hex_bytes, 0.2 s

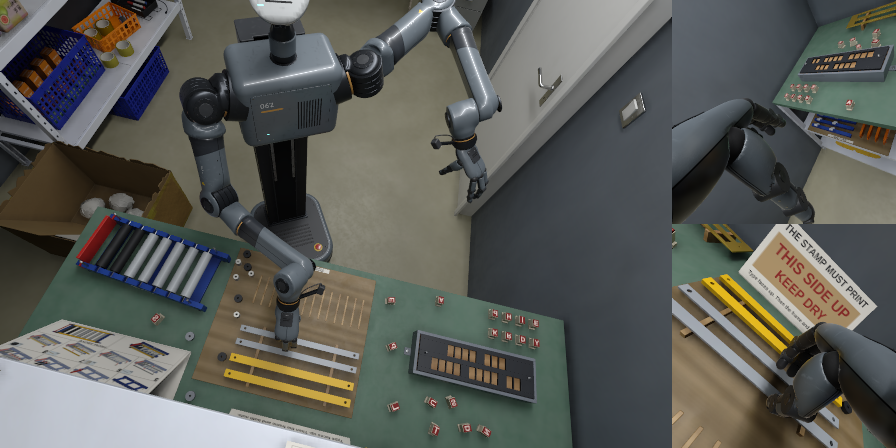R -34 1096 146, 0 100 -3, -9 -3 -100, 35, tips 17 21 124, 26 72 125, 6 72 125, -13 40 66. L 452 854 556, 0 100 0, -69 0 72, 96, tips 17 13 122, 29 -106 123, 6 -107 125, -18 -107 121. Base. Camera 1178, 8 90 43, 100 -9 0

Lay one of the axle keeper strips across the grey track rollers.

9238838A57D87DF927A49800800800800800800800800800800800800800800800800800800000800800800800800800800800800800800800800800800
